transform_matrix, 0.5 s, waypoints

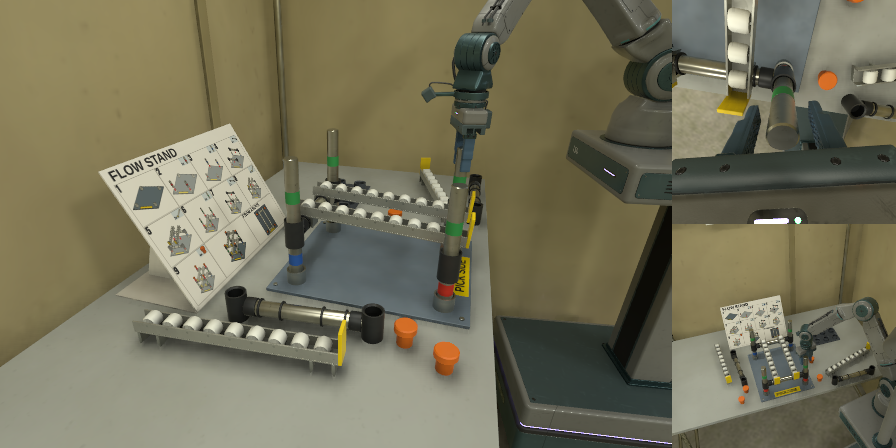R 519 214 969, 0 0 -100, 10 -99 0, 50. Base. Camera 672 1102 1227, 13 -89 -43, -99 -14 0
matrix: 0.995 0.101 -0.003 0.519 0.101 -0.995 -0.001 0.214 -0.003 0.001 -1.000 0.969; gripper: 0.050
base: 0.000 0.000 0.000

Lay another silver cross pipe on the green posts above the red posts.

matrix: 0.996 0.091 0.009 0.520 0.091 -0.996 0.003 0.204 0.010 -0.003 -1.000 1.029
